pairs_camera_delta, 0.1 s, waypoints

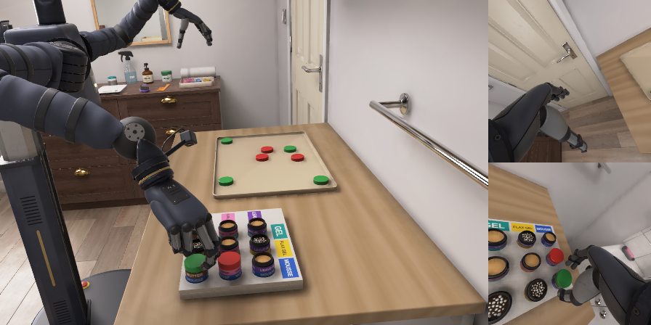R -84 157 677, 6 92 38, 75 21 -63, 50, tips 15 14 124, 24 79 125, 6 79 125, -10 40 66, -22 39 59. L -188 -449 1490, 6 92 38, -95 17 -28, 96, tips 15 12 123, 21 -106 124, 4 -106 125, -13 -107 122, -28 -104 102. Base. Camera 467, -6 -92 -38

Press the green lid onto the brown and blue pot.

R: position x=+3 y=-4 z=-5 rotation rx=+0.0 ry=+0.0 rz=+0.1 grip=+1 thumb thumb_x=+0 thumb_y=+0 thumb_z=+0 index index_x=+0 index_y=+0 index_z=+0 middle middle_x=+0 middle_y=+0 middle_z=+0 ring ring_x=+0 ring_y=+0 ring_z=+0 little little_x=+0 little_y=+0 little_z=+0 | L: position x=+0 y=+0 z=+0 | base forward=+0 left=+0 turn_left=+0.0
